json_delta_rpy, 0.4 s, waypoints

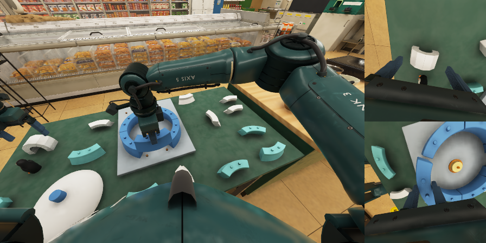R 369 102 140, 1 0 -100, 94 33 1, 33. L 412 624 91, 1 0 -100, 24 -97 0, 110. Base. Head 0 46. Camera 110 0 481, 70 0 -72, 0 -100 0

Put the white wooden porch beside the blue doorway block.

{"right": {"position": {"x": 2.3, "y": 2.0, "z": -39.3}, "rotation": {"roll": 0.0, "pitch": 0.5, "yaw": 0.0}, "grip": 0.00}, "left": {"position": {"x": 0.1, "y": 0.0, "z": -7.1}}, "base": {"forward": 0.0, "left": -0.1, "turn_left": 0.0}}
